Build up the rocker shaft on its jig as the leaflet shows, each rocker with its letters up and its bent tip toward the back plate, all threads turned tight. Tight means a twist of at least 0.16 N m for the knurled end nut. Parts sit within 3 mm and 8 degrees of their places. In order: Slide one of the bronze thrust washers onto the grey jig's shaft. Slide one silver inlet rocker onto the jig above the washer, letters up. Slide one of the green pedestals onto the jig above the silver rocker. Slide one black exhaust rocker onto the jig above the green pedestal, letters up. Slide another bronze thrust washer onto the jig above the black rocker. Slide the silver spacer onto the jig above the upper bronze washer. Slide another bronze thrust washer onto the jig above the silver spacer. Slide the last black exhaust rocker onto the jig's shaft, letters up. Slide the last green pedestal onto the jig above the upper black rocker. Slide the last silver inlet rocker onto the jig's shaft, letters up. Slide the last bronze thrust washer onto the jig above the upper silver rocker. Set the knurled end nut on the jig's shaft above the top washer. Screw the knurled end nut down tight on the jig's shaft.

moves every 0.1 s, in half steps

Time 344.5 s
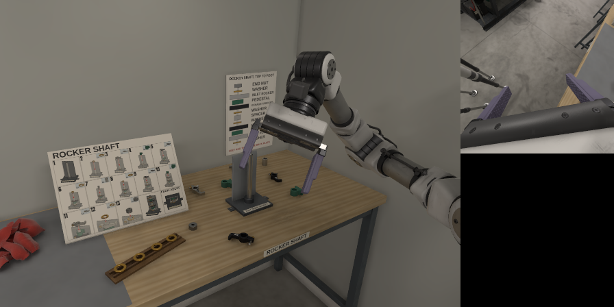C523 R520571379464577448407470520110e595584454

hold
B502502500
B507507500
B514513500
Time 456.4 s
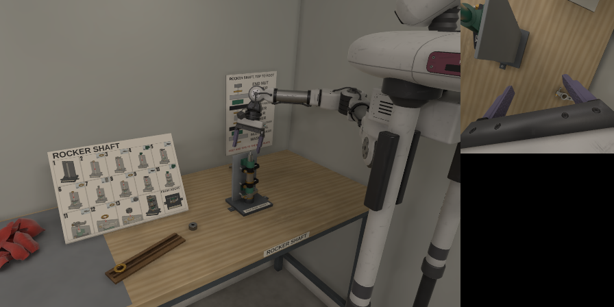C523 R517630563481596482414492550096e612573540

R475582608488560509500
R476582606486560509500
R477578601484556508500
R480572593486550508500
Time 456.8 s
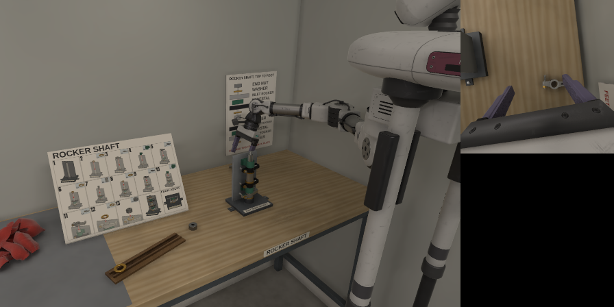C523 R512647586467593483444496583096e603585541

R484556570490538506500
R488538547493526505500
R492520524496514501500
hold
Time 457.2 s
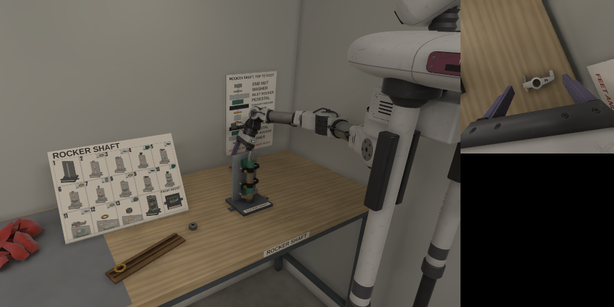C523 R510655597461591484462500593096e592591540

hold
hold
R494516496
R489534494501498502500
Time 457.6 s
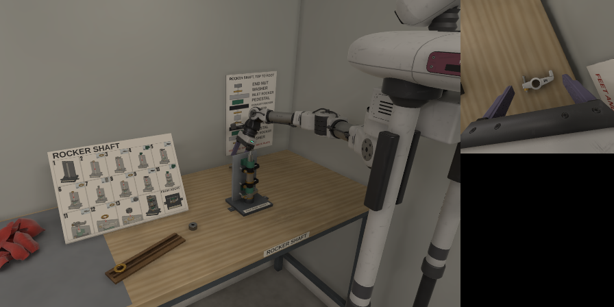C523 R509656597461591484463500593096e592592539

R489544494
R493542498500498500500
R497536499
R497528499
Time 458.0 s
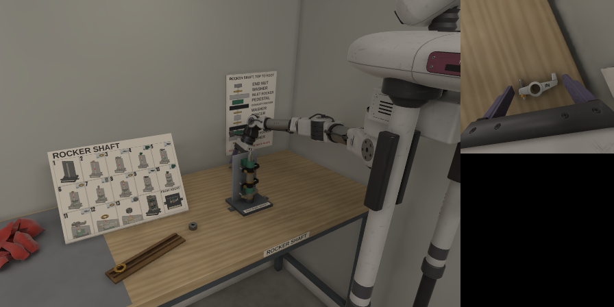C523 R507665596461591484461500592096e589597538

R500518500
R500508500
hold
R500500500500500500478
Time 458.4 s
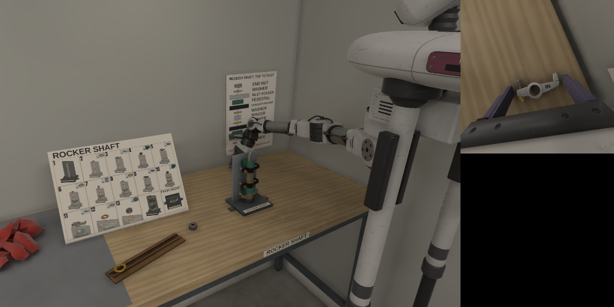C523 R507668596461591484461500592096e588598538

hold
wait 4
R500500500500500500492
hold
hold
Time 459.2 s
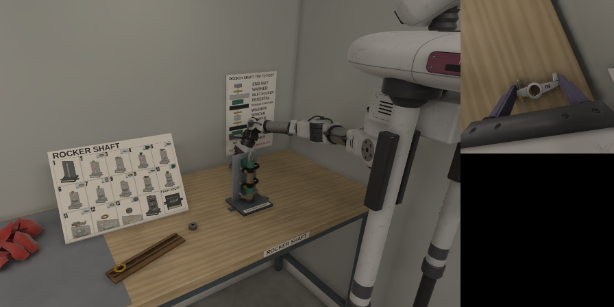C523 R507668596461591484461500592081e588598538

R503476501
R504452499500502500500
R506434489499508498500
R510428470499516496500
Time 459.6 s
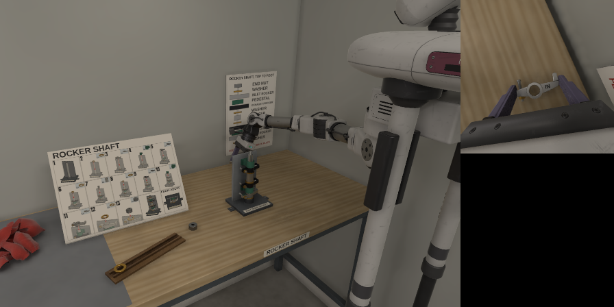C523 R508659595461591485464500593081e593593539

R512426448500528494500
R515426428499538492500e586422508
R517424416499544492500e579414500
R517422410499546492500e563408491
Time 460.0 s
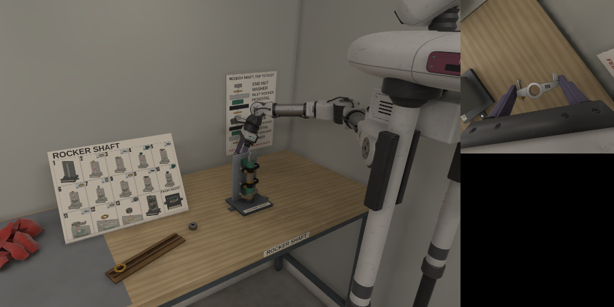C523 R511644581464593495490501599081e611578541

R517420410500548494500e554406484
R517420410500548496500e541404478
R515418411499548498500e530400471
R514422409499550498500e525428475
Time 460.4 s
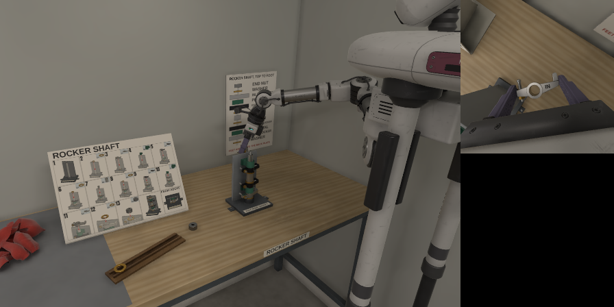C523 R515629565467594507521500598081e621557536

R515422411502550499500e526466484
R515422411503550501500e521494494
R518432407504550505500e513506499
R517448404504550505500e499504503
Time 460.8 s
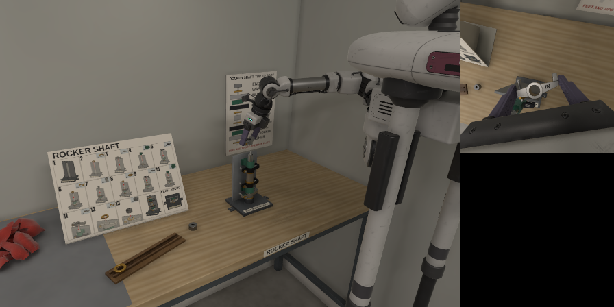C523 R519611543472593523559498581081e626553534

R518474401505548507500e484502504
R517494404505542507500e477492502
R513504422503532507500e476498505
R510504447502522506500e476518511
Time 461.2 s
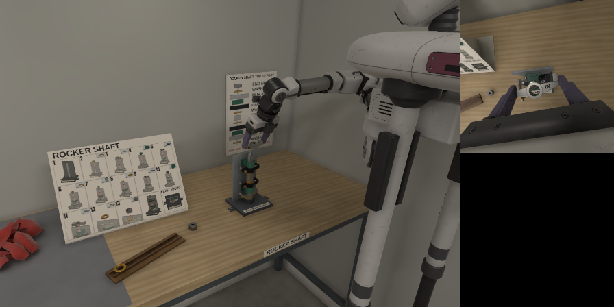C523 R523608523476591534581499559081e622552534

R504502473501512502500e483520511
R501500491e491506504
hold
hold
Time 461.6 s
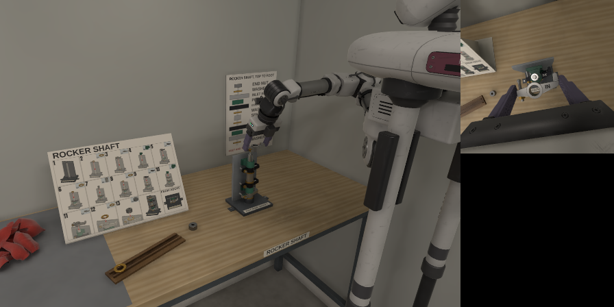C523 R524609520477591536584500554081e620554536

R490502519
R479508534501502502500
R483520528
R492528512
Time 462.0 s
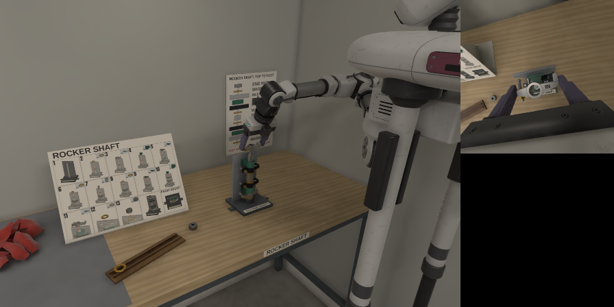C523 R521611524477590536584500554081e618556536

R497526503
R500520500
R502520499
R500522500
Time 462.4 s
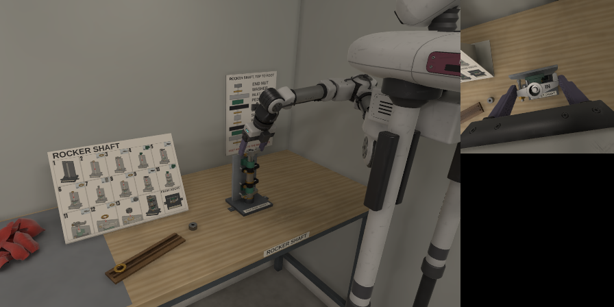C523 R520616525477590536584500554081e618558537

R500524500
R499524498
R499514498
hold
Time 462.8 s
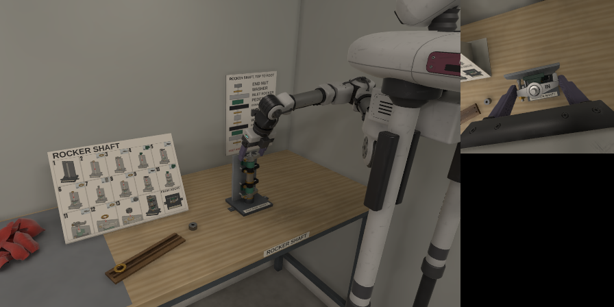C523 R520621525477590536584500554081e617560538

hold
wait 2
R500500500498500501510
hold
R500498500500500500500
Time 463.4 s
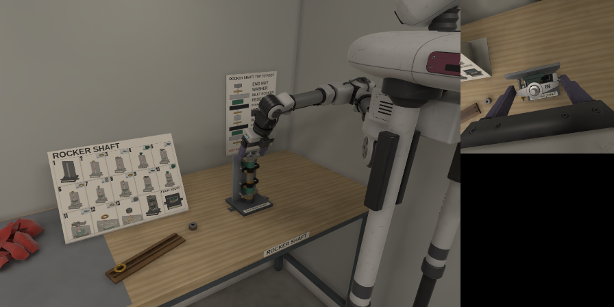C523 R520621525477591535584501554089e618561538

hold
hold
hold
R515494477
R527486453500500500460
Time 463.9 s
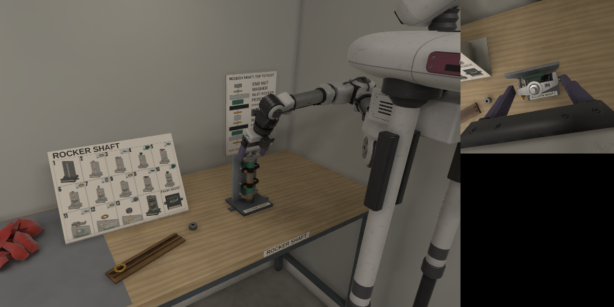C523 R521620523477591536584500554091e618560538

R525484431499494498460
R511490417498486494460
R467510414495474493500
R423526416494462490469
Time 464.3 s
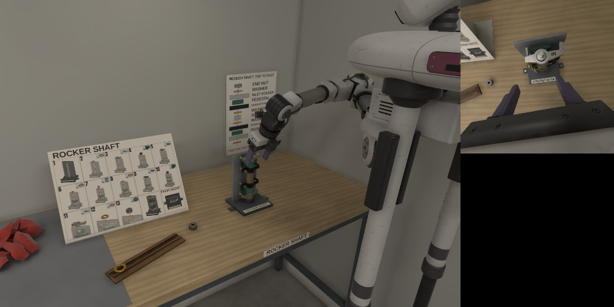C523 R522619507476592532578499562065e612557537

R401536420494456490500
R398536419493454492500
R400536418493452494500
R400536418494452496500
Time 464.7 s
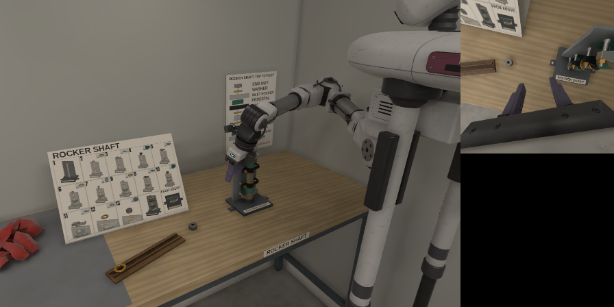C523 R501626489474595519553497585048e585562536

R398536419495452498500
R396536420496452500500
R399534421496454500500
R399534421494454502500
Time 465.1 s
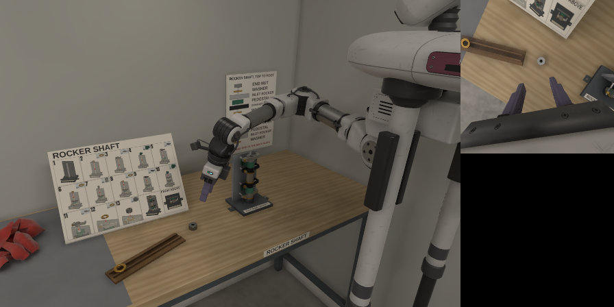C523 R479634471472596506520500598048e562569529

R398536419495452504500
R396534420496452506500
R397534422497452508500
R399536421495454510500
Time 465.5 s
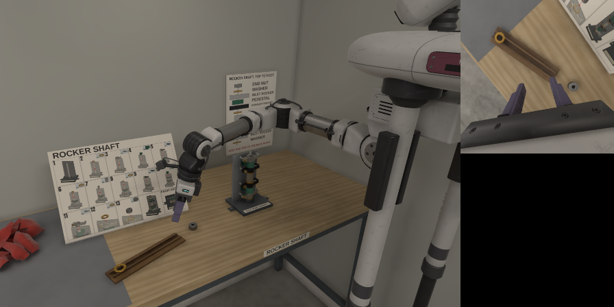C523 R460641456470595494489503599048e544578517

R399534421496454512500
R397534422499454513500
R400532425499456513500
R410530432497460514500
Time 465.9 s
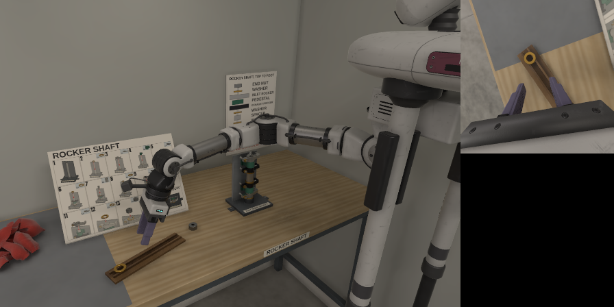C523 R439648438467593481456503590048e530587499

R431522449498470511500
R453516467499480509500
R475506486500490506500
R492502497
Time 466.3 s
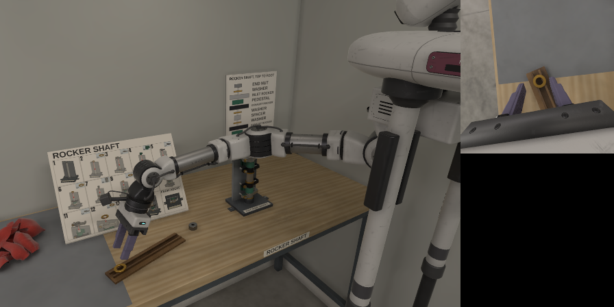C523 R426653428466590473438500579048e524591488

R499500503
hold
hold
hold
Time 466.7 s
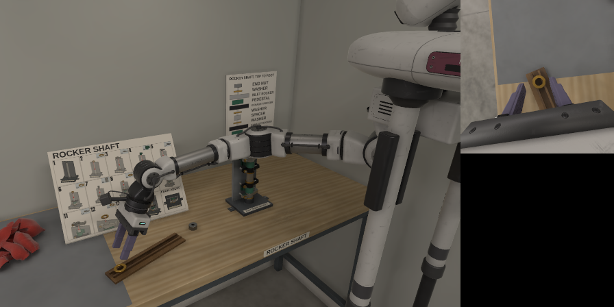C523 R426653428465590473438500579048e524591488

R494518496
R489534494
R489542494
R492538495498500501500
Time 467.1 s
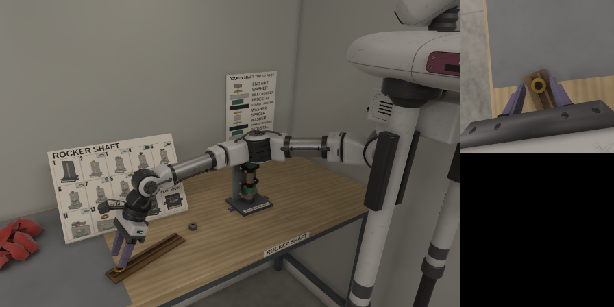C523 R424660427465590473438500579048e523595485

R497534497
R500528500
R500518500
R500508500
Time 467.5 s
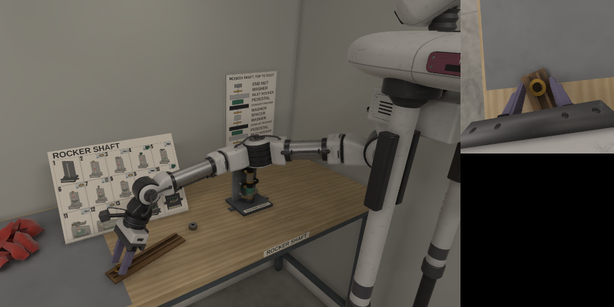C523 R424665427465590473438500579048e524598484

R500502500
R500500500500500500478
R500500500
hold
hold
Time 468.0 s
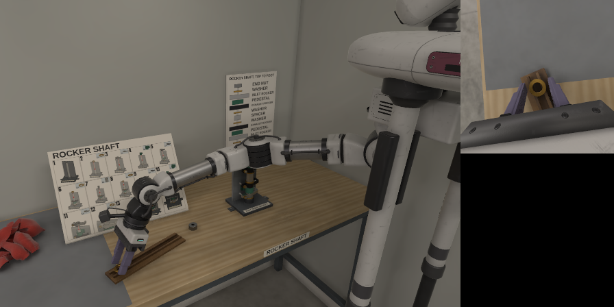C523 R424665427465590473438500579036e523598484

hold
hold
hold
R500500500500500500493
R500500500500500500504
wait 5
R503476501
R509450507500502500500
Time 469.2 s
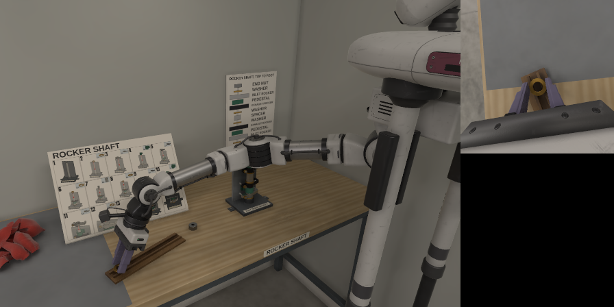C523 R424663427465590473438500579032e524597484

R524436523500510496500
R543438539502518493500
R565444559501530491500
R582450575501538487500
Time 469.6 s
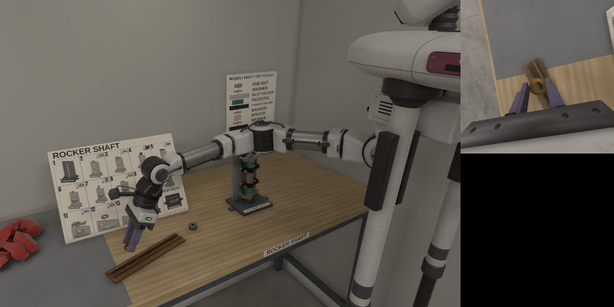C523 R433650435465591478450501586032e529588497

R592452585501544487500e559458587
R595454586502546489500
R593454586503546490500
R592452585503544490500
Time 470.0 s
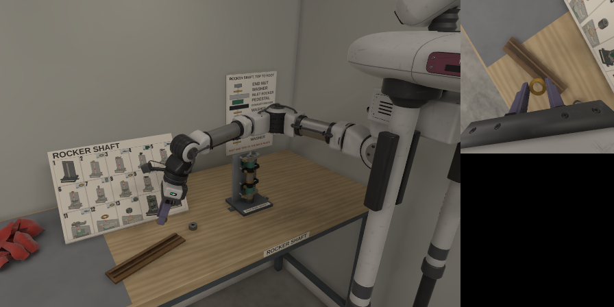C523 R452640453467594491481503598032e542578515

R592452585503546492500
R592450585504546494500
R593450586504546494500
R595452586503546497500
